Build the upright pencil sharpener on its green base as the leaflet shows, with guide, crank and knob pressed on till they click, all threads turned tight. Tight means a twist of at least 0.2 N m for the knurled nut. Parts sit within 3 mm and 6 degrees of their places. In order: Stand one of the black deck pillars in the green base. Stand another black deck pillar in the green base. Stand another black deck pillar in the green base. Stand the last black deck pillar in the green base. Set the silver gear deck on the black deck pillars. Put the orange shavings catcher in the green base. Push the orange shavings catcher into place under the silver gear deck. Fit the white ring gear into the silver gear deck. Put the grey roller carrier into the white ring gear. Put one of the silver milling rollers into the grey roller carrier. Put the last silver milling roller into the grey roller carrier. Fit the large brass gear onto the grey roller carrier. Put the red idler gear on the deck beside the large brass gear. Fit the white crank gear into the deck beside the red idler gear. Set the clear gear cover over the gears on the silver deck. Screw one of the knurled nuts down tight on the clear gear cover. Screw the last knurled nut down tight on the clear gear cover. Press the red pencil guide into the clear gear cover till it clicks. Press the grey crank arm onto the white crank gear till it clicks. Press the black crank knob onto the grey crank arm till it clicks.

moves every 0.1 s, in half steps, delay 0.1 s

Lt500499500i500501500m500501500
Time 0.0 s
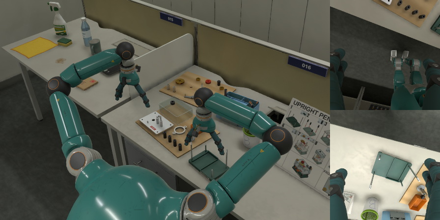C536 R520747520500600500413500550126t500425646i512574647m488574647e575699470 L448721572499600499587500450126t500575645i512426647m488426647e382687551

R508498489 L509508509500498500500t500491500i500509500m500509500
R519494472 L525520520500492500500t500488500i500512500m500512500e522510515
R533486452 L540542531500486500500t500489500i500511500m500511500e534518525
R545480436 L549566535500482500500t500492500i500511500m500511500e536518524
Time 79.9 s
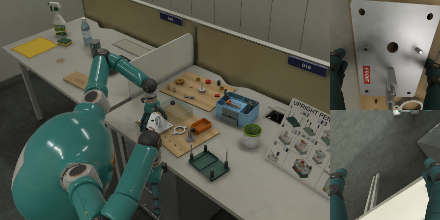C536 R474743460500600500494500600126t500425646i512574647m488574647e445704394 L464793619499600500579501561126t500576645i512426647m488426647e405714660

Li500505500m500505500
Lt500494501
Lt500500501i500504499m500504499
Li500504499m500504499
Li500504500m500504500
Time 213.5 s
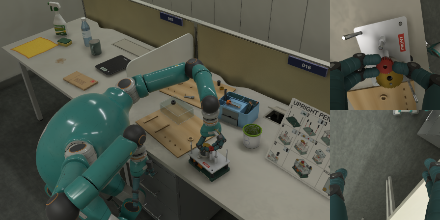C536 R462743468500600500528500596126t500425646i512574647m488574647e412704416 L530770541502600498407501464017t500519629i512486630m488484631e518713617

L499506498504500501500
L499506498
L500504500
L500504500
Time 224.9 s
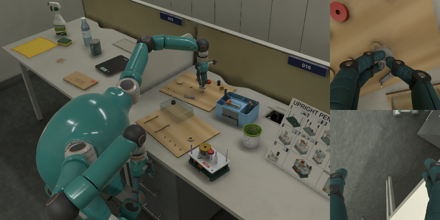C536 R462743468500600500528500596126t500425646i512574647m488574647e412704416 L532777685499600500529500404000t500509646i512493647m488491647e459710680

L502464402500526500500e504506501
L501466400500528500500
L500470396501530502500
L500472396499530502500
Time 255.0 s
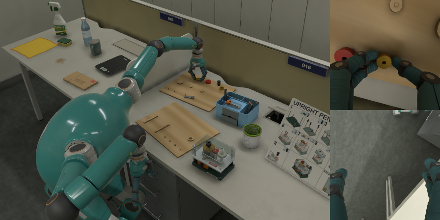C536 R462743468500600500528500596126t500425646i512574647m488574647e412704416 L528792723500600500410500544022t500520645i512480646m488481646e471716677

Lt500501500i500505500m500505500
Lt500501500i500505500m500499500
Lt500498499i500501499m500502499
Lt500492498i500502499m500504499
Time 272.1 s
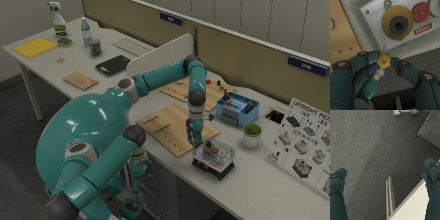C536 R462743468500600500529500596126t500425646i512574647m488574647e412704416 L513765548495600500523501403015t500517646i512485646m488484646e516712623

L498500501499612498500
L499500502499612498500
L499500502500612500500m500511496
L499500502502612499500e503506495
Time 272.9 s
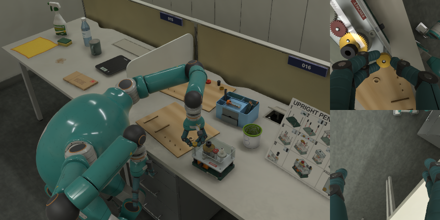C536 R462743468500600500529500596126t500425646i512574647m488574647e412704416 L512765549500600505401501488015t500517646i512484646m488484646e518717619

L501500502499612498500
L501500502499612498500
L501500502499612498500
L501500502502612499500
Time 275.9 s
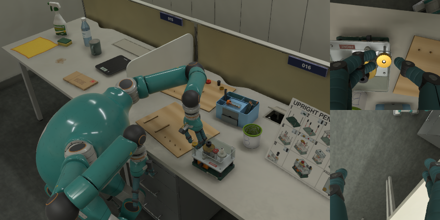C536 R462743468500600500528500596126t500425646i512574647m488574647e412704416 L512765549504600503429501570031t500524646i512477647m488476647e519720620

L500500500500388500500
L499500498498388501500
Re501500502 L501502498499388502500e498486501
L501500498501388502500
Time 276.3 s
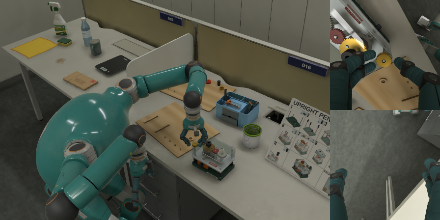C536 R462743468500600500528500596126t500425646i512574647m488574647e412704416 L512765549500600505401501483031t500524646i512477647m488476647e518718619

L502498499501388502500
L502500499500388500500
L502500501500388500500e495486512
L502500499501388502500
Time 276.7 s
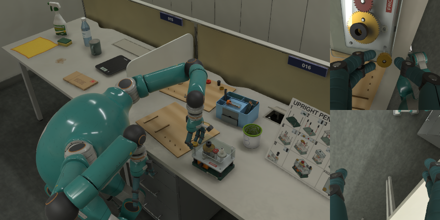C536 R462743468500600500528500596126t500425646i512574647m488574647e412704416 L512765549496600504446501416031t500524646i512477647m488476647e518716620

L502500499501388502500
L502500499501388502500e494484514
L502500501500388500500
L501498502500390500500
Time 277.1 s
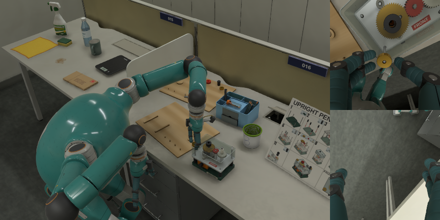C536 R462743468500600500529500596126t500425646i512574647m488574647e412704416 L513765548494600500527502404031t500524646i512477647m488476647e517712622

L501500502501390502500
L501500502501388502500
L501500502500388500500e491480513
L501500502500388500500
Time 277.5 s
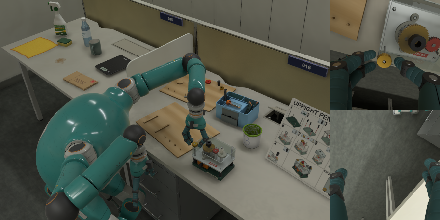C536 R462743468500600500528500596126t500425646i512574647m488574647e412704416 L513765549496600496589502455031t500524646i512477647m488476647e515710625

L498500501499388502500
L498500501499388502500
L501500502501388502500e494480500
L498500501501388502500
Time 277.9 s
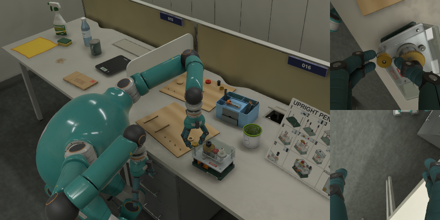C536 R462743468500600500529500596126t500425646i512574647m488574647e412704416 L513765549500600494593502537031t500524646i512477647m488476647e514707627

L498500501500390500500
L498500501500400500500
L498498501501416502500e495482491
L498500501501450502500
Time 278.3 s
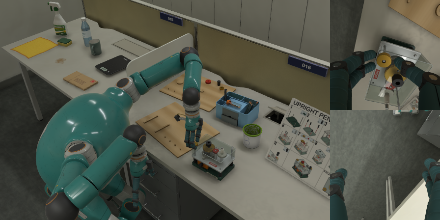C536 R462743468500600500528500596126t500425646i512574647m488574647e412704416 L513765549504600497541501591031t500524646i512477647m488476647e513703626

L500500500500482500500
hold
hold
Lt500495500i500504500m500505500
Li500505500m500506500
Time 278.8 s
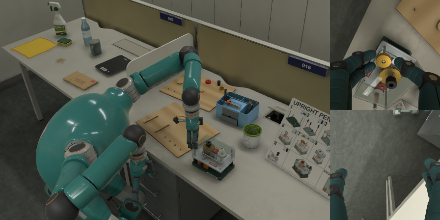C536 R462743468500600500528500596126t500425646i512574647m488574647e412704416 L513765549504600498527501596031t500524646i512477647m488476647e512701625

Lt500495500i500505500
Lt500495500i500505500m500506500
Lt500495500i500505500m500506500
Lt500499500i500501500m500501500
Lt500494497i500504498m500505497
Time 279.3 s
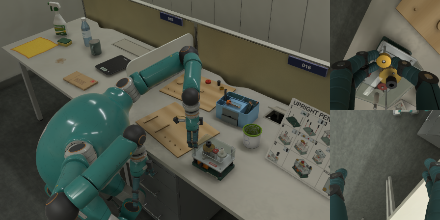C536 R462743468500600500528500596126t500425646i512574647m488574647e412704416 L513765549504600497527501596018t500518645i512483646m488483647e512701625

Lt500488495i500508497m500509496
Lt500484493i500512495m500513495
Li500511496m500512496
L500500500500506500500i500511496
L502498499500534500500m500512496
L502498499500568500500
L502500499499592498500
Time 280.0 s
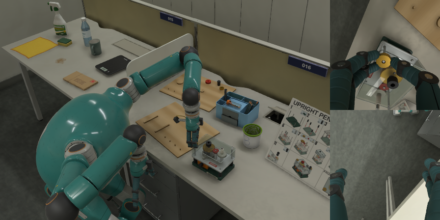C536 R462743468500600500528500596126t500425646i512574647m488574647e412704416 L513765549504600497537501593016t500517645i512483646m488484646e513702625

L502500499499606498500e504514505
L502498499499610498500
L501500498499612498500
L499500498499612498500
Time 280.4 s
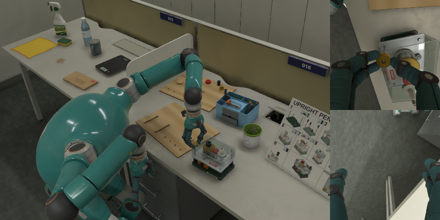C536 R462743468500600500528500596126t500425646i512574647m488574647e412704416 L513765549501600495590502543016t500517645i512483646m488484647e513705627

L499498498501612498500e505512496
L499500498501612498500
L499500498501612498500
L500500500500612500500
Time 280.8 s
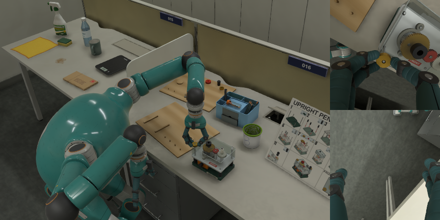C536 R462743468500600500529500596126t500425646i512574647m488574647e412704416 L513765548497600496592501461016t500517645i512483646m488484646e515709626

L498500501500612500500e505508488
L498500501499612498500
L498500501499612498500
L498500501499612498500
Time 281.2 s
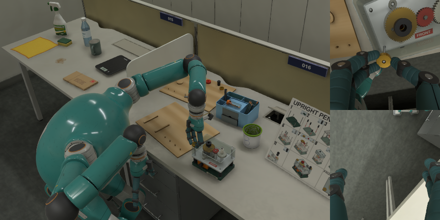C536 R462743468500600500529500596126t500425646i512574647m488574647e412704416 L513765548494600499533501406016t500517645i512483646m488484646e516712623

L498500501499612498500
L498500501499612498500e504508491
L499500502499612498500
L499500502499612498500
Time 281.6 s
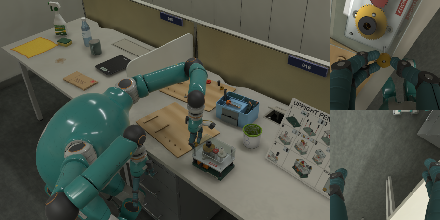C536 R462743468500600500528500596126t500425646i512574647m488574647e412704416 L512765548496600503452501412016t500517645i512483646m488485646e518715621

L501500502499612498500
L501500502499612498500e501508498
L501500502499612498500
L501500502502612499500
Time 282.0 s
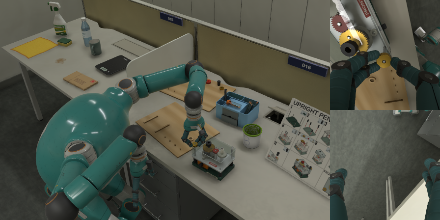C536 R462743468500600500528500596126t500425646i512574647m488574647e412704416 L512765549500600505406501467016t500517645i512483646m488485646e518717620

L501500502502612499500
L501500502499612498500e500506506
L501500502499612498500
L501500502500612500500
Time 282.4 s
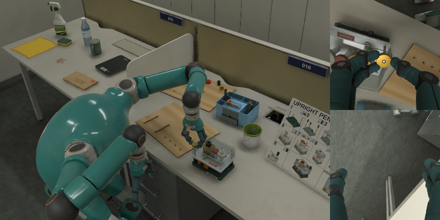C536 R462743468500600500529500596126t500425646i512574647m488574647e412704416 L512765549503600504412501548016t500517645i512483646m488485646e518720620

L501500502500610500500
L500498500499600498500
L500498500499584498500e498502509
L500500500500550500500t500488495i500510497m500508497
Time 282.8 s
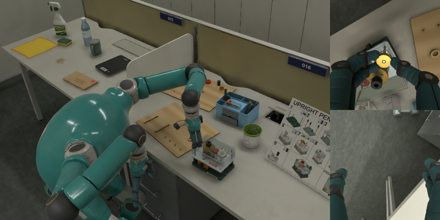C536 R463743468500600500528500596126t500425646i512574647m488574647e412704416 L513765549505600499483502599016t500517645i512483646m488485646e518723622

L500500500500518500500t500490496i500508497m500507497
hold
hold
Lt500492497i500507498m500505498
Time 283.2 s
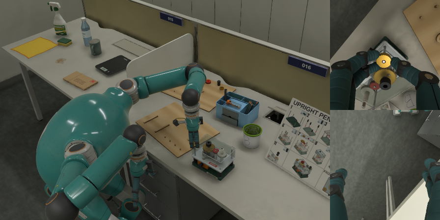C536 R462743468500600500528500596126t500425646i512574647m488574647e412704416 L513765549505600498506502600017t500517645i512483646m488484646e518723623

Lt500497499i500502499m500502499
Lt500501500i500499500m500499500
Lt500502500i500498500m500498500
Lt500503500i500497500m500497500
Lt500504500i500496500m500496500
Lt500505500i500496500m500495500
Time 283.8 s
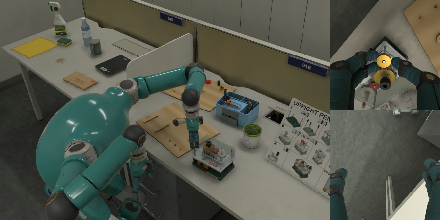C536 R462743468500600500528500596126t500425646i512574647m488574647e412704416 L513765549505600498506502600022t500520645i512481646m488482647e518723623

hold
Lt500502500
hold
L500500500500496500500
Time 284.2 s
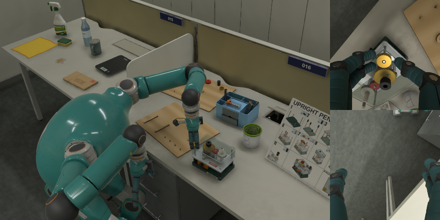C536 R462743468500600500528500596126t500425646i512574647m488574647e412704416 L513765549505600498506502600031t500525645i512477647m488477647e518723623

L500500500500466500500
L500500500501432502500
L499500498501408502500
L498500499501394502500
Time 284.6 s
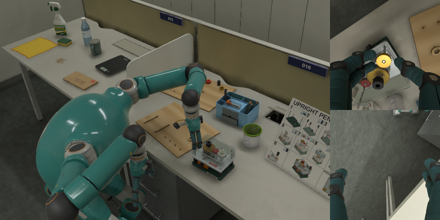C536 R462743468500600500528500596126t500425646i512574647m488574647e412704416 L513765549505600500472501596031t500525645i512477647m488477647e518722622

L498498499501388502500e500482494
L499500498501388502500
L501500498500388500500
L499500498500388500500
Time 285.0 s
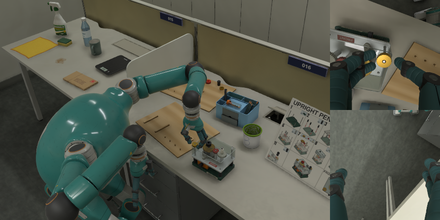C536 R462743468500600500528500596126t500425646i512574647m488574647e412704416 L512765549503600504410501544031t500525645i512477647m488477647e518719620

L499500498501388502500e498484499
L502500499501388502500
L502500499500388500500
L502500499500390500500
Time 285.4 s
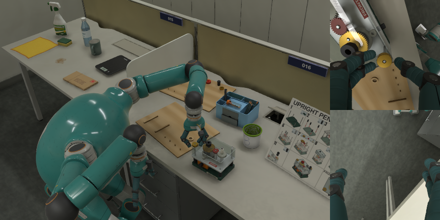C536 R462743468500600500528500596126t500425646i512574647m488574647e412704416 L512765549499600505407501463031t500525645i512477647m488477647e518717619

L502500499498388501500
L502500499499388502500e494484510
L500500500501388502500
L502498499501388502500
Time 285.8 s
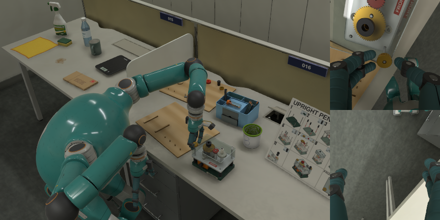C536 R462743468500600500528500596126t500425646i512574647m488574647e412704416 L513765548495600503465501406031t500525645i512477647m488477647e518715621

L502500501501388502500
L502500501500388500500e493484512
L501500502500390500500
L501498502501388502500
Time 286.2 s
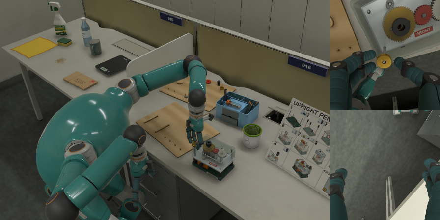C536 R462743468500600500528500596126t500425646i512574647m488574647e412704416 L513765548495600499546501411031t500525645i512477647m488477647e516712623

L501500502501388502500
L500500500500388500500e492482510
L501500502500388500500
L501500502499388502500
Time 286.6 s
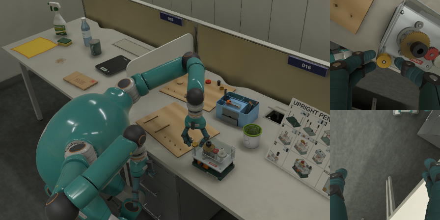C536 R462743468500600500528500596126t500425646i512574647m488574647e412704416 L513765549498600496597501475031t500525645i512477647m488477647e515709626

L501500502499388502500e493482504
L498500501501388502500
L498498501501388502500
L498500501501392502500
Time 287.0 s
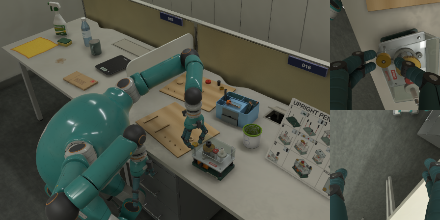C536 R462743468500600500529500596126t500425646i512574647m488574647e412704416 L513765549501600495583501556031t500525645i512477647m488477647e513705627

L498500501500400500500e495478495
L498500501500416500500
L498504501500450500500
L500510500
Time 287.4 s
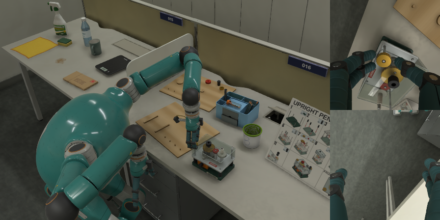C536 R462743468500600500528500596126t500425646i512574647m488574647e412704416 L513765549505600497534501594031t500525645i512477647m488477647e513702625

hold
L500504500
L500504500499500502500
hold
hold
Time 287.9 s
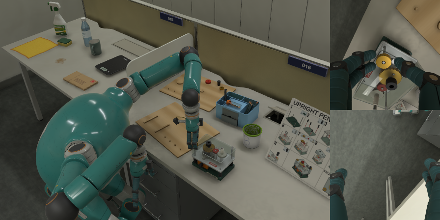C536 R462743468500600500528500596126t500425646i512574647m488574647e412704416 L513766549505600498527501596031t500524645i512477647m488477647e513702625

L500498500t500497500i500504500m500504500
L500494500t500496500i500505500m500505500
Lt500496500m500505500
Lt500496500i500505500m500505500
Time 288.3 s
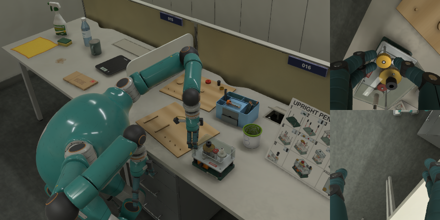C536 R462743468500600500529500596126t500425646i512574647m488574647e412704416 L513765549504600497527502596026t500522645i512479647m488479647e513702625

Lt500496500i500505500m500505500
L500500500499506498500t500496500i500505500m500505500
L502500499499534498500t500501500i500501500m500501500
L502500499500568500500t500495498i500505498m500504498
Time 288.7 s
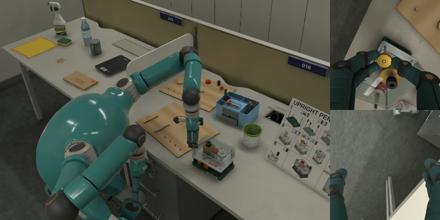C536 R462743468500600500529500596126t500425646i512574647m488574647e412704416 L513765549504600497529502596018t500518645i512483647m488484647e513702625

L502500499502592499500t500490496i500509497m500508497
L500500500501606498500m500507497e503512503
L500500500499612498500t500490497i500509497
L502500499499612498500t500490496m500507497
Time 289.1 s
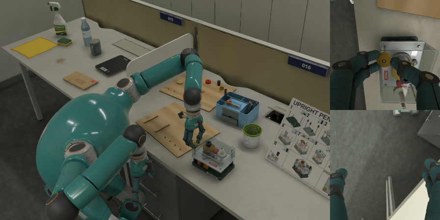C536 R463743468500600500528500596126t500425646i512574647m488574647e412704416 L513765549502600496573501568016t500517645i512484647m488485646e513705626

L502500499499612498500t500488495i500510496m500508497
L500500500501612498500t500487495i500511496m500510497e505510495
L500500500501612498500i500512495m500510496
L500500500499612498500t500486495
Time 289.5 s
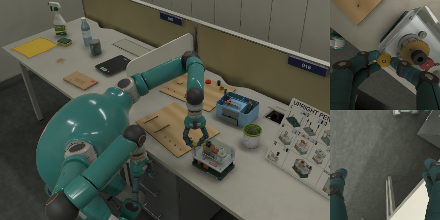C536 R462743468500600500529500596126t500425646i512574647m488574647e412704416 L513765548498600495598501481015t500517645i512484647m488485646e515708626

L500500500499612498500
L500500500499612498500
L500500500501612498500e506512486
L500500500501612498500
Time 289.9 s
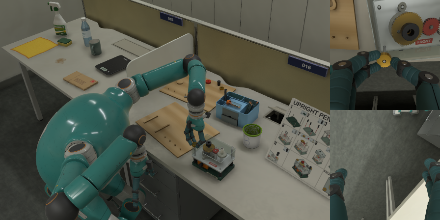C536 R462743468500600500528500596126t500425646i512574647m488574647e412704416 L513765548495600498552501414015t500517645i512485646m488486646e516712624

L500500500499612498500
L500500500500612500500e505508486
L500500500499612498500
L500500500499612498500
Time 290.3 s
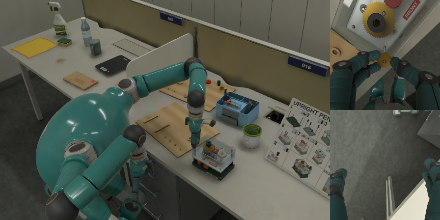C536 R462743468500600500528500596126t500425646i512574647m488574647e412704416 L513765548495600503471501404015t500517645i512485646m488486646e517715621

L500500500499612498500
L500500500499612498500e502508493
L500500500499612498500
L500500500499612498500
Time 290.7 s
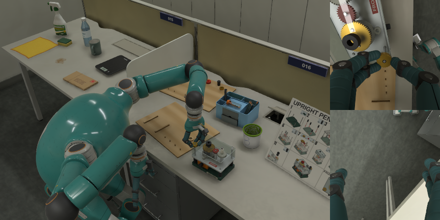C536 R462743468500600500528500596126t500425646i512574647m488574647e412704416 L512765549498600505415501448015t500517645i512485646m488486646e518717620

L500500500499612498500e501506502
L500500500499612498500
L500500500501612498500
L501500502501612498500
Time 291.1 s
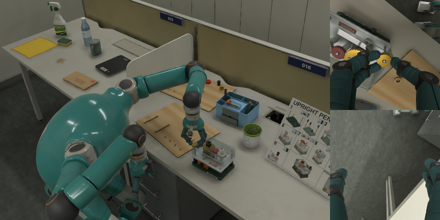C536 R462743468500600500529500596126t500425646i512574647m488574647e412704416 L513765549503600504408502539015t500517645i512485646m488486646e518719620

L501500502500612500500
L501500502500610500500e499510511
L500500500499602498500
L500500500499586498500
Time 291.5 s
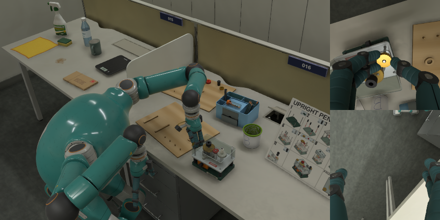C536 R462743468500600500528500596126t500425646i512574647m488574647e412704416 L513766549505600500466501594015t500517645i512484646m488486646e518722622

L500500500500550500500t500488495i500509497m500507498
Lt500489495i500508497m500506498
L500498500500502500500t500490496i500508498
Lm500506498
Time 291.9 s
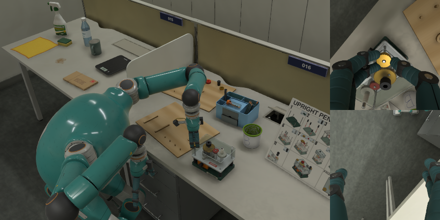C536 R462743468500600500528500596126t500425646i512574647m488574647e412704416 L513766549505600498506501600015t500517645i512484646m488485646e518723623

Lt500492497i500507498m500505499
Lt500497499i500503499m500502499
Lt500501500i500499500m500499500
Lt500502500i500498500m500498500
Lt500503500i500497500m500497500
Lt500504500i500496500m500496500
Lt500505500i500495500m500493500
hold
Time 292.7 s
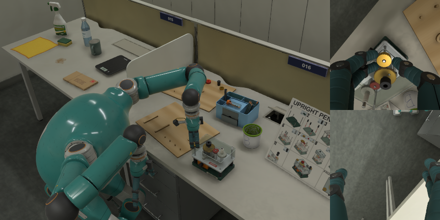C536 R462743468500600500528500596126t500425646i512574647m488574647e412704416 L513765549505600498506502600024t500521645i512480647m488481647e518723623

Lm500497500
Lm500499500
L500502500500494500500
L498502501500464500500
